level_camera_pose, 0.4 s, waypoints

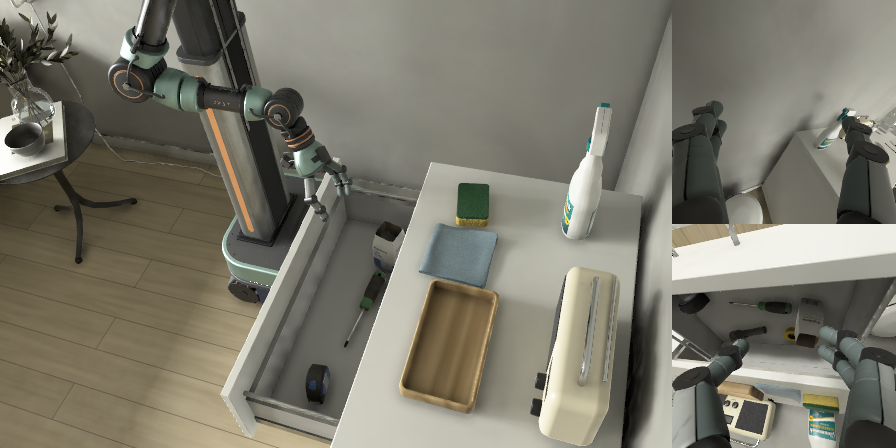R -132 1062 939, 34 87 -37, 44 20 87, 78, tips 0 -48 146, 12 47 146, -12 47 146. L 412 736 1319, 61 17 -77, -71 -32 -63, 126, tips 0 75 145, 12 -74 147, -12 -74 147. Camera 1275, -9 77 63, 99 12 0
R467766485534587463544520587078t500500500i500500500m500500500 L603684580561517423429468437126t500500500i500500500m500500500

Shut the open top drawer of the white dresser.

R446764486519589459527535590078
